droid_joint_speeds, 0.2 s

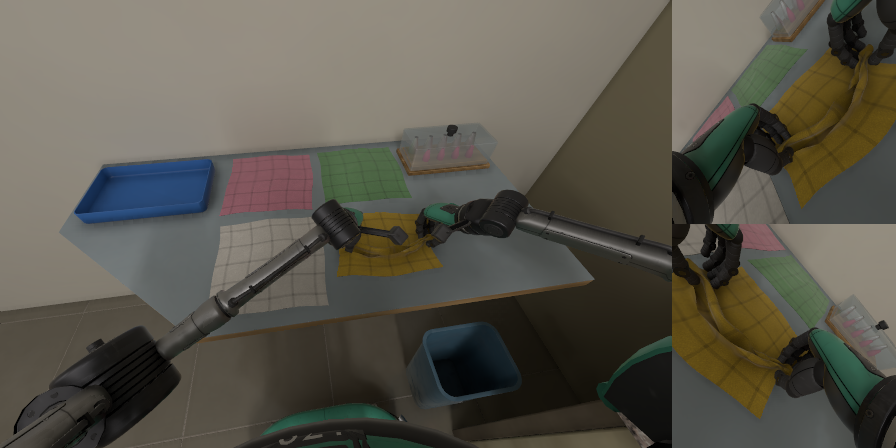R joints 30 72 -52 110 45 -40 33, 464 -295 18, 1 0 -100, 97 24 1, 13, tips 16 38 122, 21 63 124, 4 67 124, -13 64 122, -28 67 109. L joints 39 5 -60 88 8 -72 43, 476 -108 21, 2 -1 -100, -94 35 -2, 12, tips 16 -36 122, 21 -63 124, 4 -64 124, -12 -63 121, -28 -65 109. Torso joints 306. Base. Head -9 46. Camera 107 -12 538, 64 -10 -76, -15 -99 1

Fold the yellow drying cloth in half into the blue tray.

[0.00, 0.00, 0.00, 0.00, 0.00, 0.00, 0.00, 0.84, -0.003, 0.018, -0.002, 0.000, -0.015, 0.001, 0.000, -0.017, 0.004, 0.000, -0.012, 0.000, -0.004, -0.010, 0.000, 0.00, 0.00, 0.00, -0.01, 0.00, 0.00, 0.00, 0.84, -0.003, -0.018, 0.003, 0.000, 0.028, -0.001, 0.000, 0.014, 0.002, 0.000, 0.015, 0.000, 0.004, 0.017, 0.000, 0.000, 0.000, 0.000, 0.00, 0.00, 0.00]
